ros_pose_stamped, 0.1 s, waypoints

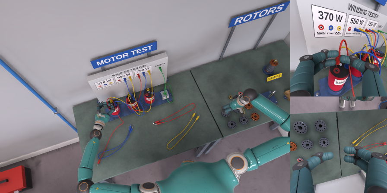R 393 -379 193, 9 20 -98, 1 98 20, 23, tips 0 -20 129, 12 19 131, -12 19 130. L 681 324 204, 85 -48 -20, -47 -87 11, 4, tips 0 11 130, 12 -8 131, -12 -13 130. Base. Camera 20 208 1548, 42 -8 -90, -30 -95 -5
right_pose: {position: {x: 0.3933, y: -0.3786, z: 0.1929}, orientation: {x: 0.007, y: 0.994, z: 0.100, w: 0.043}}
right_gripper: {position: 0.0225}
right_thumb: {thumb_x: 0.0000, thumb_y: -0.0204, thumb_z: 0.1293}
right_index: {index_x: 0.0115, index_y: 0.0194, index_z: 0.1307}
right_middle: {middle_x: -0.0115, middle_y: 0.0190, middle_z: 0.1304}
left_pose: {position: {x: 0.6809, y: 0.3240, z: 0.2040}, orientation: {x: 0.757, y: -0.156, z: 0.603, w: 0.195}}
left_gripper: {position: 0.0039}
left_thumb: {thumb_x: 0.0000, thumb_y: 0.0106, thumb_z: 0.1299}
left_index: {index_x: 0.0115, index_y: -0.0076, index_z: 0.1309}
left_middle: {middle_x: -0.0115, middle_y: -0.0133, middle_z: 0.1305}
base: {forward: 0.0000, left: 0.0000, turn_left: 0.000}

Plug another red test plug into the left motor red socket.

right_pose: {position: {x: 0.3926, y: -0.3786, z: 0.1929}, orientation: {x: 0.001, y: 0.994, z: 0.099, w: 0.046}}
right_gripper: {position: 0.0236}
right_thumb: {thumb_x: 0.0000, thumb_y: -0.0210, thumb_z: 0.1292}
right_index: {index_x: 0.0115, index_y: 0.0191, index_z: 0.1309}
right_middle: {middle_x: -0.0115, middle_y: 0.0191, middle_z: 0.1303}
left_pose: {position: {x: 0.6809, y: 0.3240, z: 0.2041}, orientation: {x: 0.757, y: -0.156, z: 0.603, w: 0.195}}
left_gripper: {position: 0.0000}
left_thumb: {thumb_x: 0.0000, thumb_y: -0.0055, thumb_z: 0.1185}
left_index: {index_x: 0.0115, index_y: 0.0069, index_z: 0.1219}
left_middle: {middle_x: -0.0115, middle_y: 0.0001, middle_z: 0.1227}
base: {forward: 0.0006, left: 0.0000, turn_left: 0.000}
